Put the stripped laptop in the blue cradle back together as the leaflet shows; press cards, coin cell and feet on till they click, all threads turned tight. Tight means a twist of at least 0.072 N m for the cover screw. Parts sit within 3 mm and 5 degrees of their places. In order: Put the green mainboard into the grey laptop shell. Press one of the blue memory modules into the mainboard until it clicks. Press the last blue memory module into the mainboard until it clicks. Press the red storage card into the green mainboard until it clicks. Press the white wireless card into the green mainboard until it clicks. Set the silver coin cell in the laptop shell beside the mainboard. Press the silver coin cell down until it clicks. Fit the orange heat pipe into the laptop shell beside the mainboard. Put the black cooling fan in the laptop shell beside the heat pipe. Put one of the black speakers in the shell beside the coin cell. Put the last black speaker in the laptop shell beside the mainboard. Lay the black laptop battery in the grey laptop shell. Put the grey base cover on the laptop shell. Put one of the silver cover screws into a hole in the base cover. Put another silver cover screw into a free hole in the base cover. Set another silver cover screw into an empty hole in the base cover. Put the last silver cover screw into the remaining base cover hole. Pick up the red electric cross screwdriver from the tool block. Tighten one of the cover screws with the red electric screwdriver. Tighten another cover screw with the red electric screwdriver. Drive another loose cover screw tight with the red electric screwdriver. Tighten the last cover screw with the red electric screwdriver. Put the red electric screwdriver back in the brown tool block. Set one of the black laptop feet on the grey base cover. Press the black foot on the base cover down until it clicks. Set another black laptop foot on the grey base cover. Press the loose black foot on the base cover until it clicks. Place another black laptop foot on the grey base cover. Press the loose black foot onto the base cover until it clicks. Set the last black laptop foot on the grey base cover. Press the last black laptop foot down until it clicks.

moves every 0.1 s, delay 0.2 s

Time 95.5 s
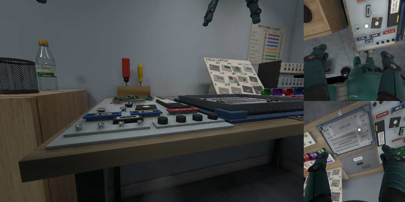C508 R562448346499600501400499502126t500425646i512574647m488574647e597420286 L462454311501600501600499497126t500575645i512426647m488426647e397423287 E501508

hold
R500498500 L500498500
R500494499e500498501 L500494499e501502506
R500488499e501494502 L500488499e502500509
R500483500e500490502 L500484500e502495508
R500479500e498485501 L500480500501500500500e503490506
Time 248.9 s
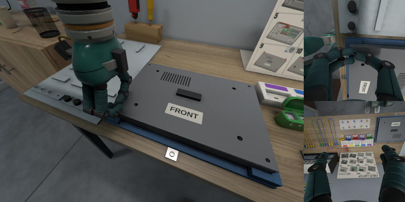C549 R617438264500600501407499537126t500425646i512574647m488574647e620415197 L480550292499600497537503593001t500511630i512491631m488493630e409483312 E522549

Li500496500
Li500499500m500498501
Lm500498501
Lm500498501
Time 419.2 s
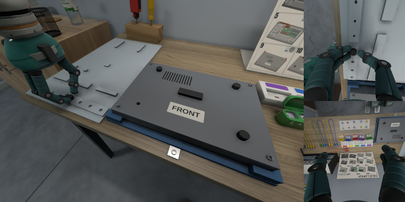C549 R617438264500600501407499537126t500425646i512574647m488574647e619415197 L442554307498600498537503593012t500515645i512487647m488486647e383452298 E522549

Lt500497499i500503499m500503499
Lt500494497i500504498m500505498
Lt500495498i500502499m500504499
hold
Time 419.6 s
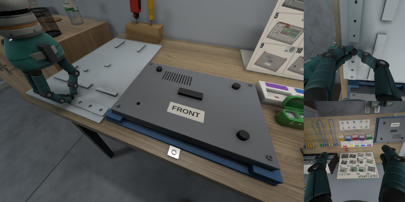C549 R617438264500600501407499537126t500425646i512574647m488574647e619415197 L442554307498600498537503593009t500515646i512489647m488487647e383452298 E522549

Li500503499
hold
hold
hold
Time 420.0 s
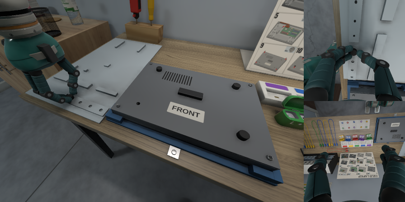C549 R617438264500600501407499537126t500425646i512574647m488574647e619415197 L442554307498600498537503593009t500514646i512489647m488487647e383452298 E522549

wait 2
L500495500
L500488500
L503478500
L509470499
L525470499e513490510
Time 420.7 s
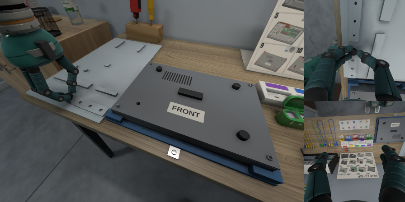C549 R617438264500600501407499537126t500425646i512574647m488574647e619415197 L442552307498600498537503593009t500514646i512489647m488487647e383451297 E522549

L542476499e528499525
L554487498
L558496495499500500500
L558500489
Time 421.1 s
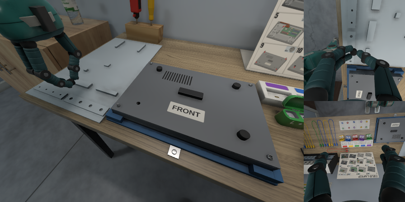C549 R617438264500600501407500537126t500425646i512574647m488574647e620415197 L452540306498600498537502593009t500514646i512489647m488487647e388447302 E522549

L556501484e557514528
L551502481e556511522
L544504481
L529508485
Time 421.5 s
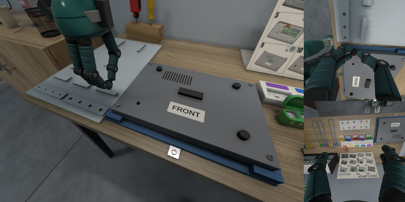C549 R617438264500600501407500537126t500425646i512574647m488574647e619415197 L481539301498600497537503593009t500514646i512489647m488487647e416455318 E522549

L515509493
L505507497
hold
hold
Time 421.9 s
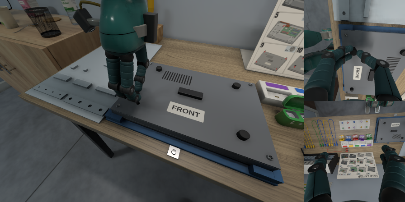C549 R617438264500600501407499537126t500425646i512574647m488574647e619415197 L491541296498600497537503593009t500514646i512489647m488487647e426459321 E522549

hold
hold
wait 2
L500505501
L500510502
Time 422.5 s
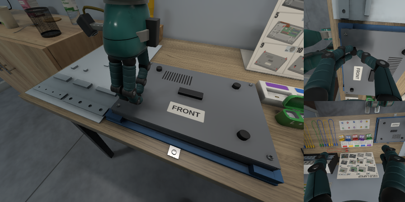C549 R617438264500600501407499537126t500425646i512574647m488574647e619415197 L492542296499600497537503593009t500514646i512489647m488487647e426459321 E522549

L500510501
L500507500500501500500
hold
hold
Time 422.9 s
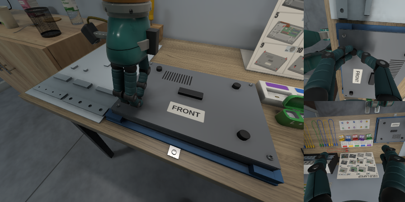C549 R617438264500600501407499537126t500425646i512574647m488574647e619415197 L492546296498600497537503593009t500514645i512489647m488487647e427462321 E522549

hold
Lt500498499i500502499m500502499
Lt500501500i500501500m500501500
Lt500502500i500498500m500498500
Lt500503500i500497500m500497500
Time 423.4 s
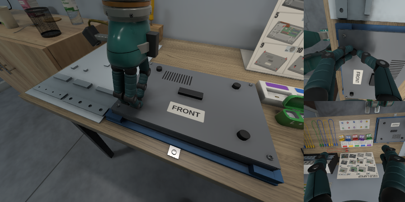C549 R617438264500600501407499537126t500425646i512574647m488574647e619415197 L492546296498600497537503593010t500515646i512489647m488487647e427462321 E522549

Lt500504500i500495500m500496500
Lt500503500m500496500
Li500495500
hold
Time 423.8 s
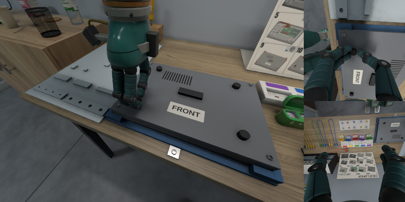C549 R617438264500600501407499537126t500425646i512574647m488574647e619415197 L492546296498600497537503593017t500518646i512485647m488483647e427462321 E522549

L500497500i500498500
L500491499
L499490495
L496494488m500501499
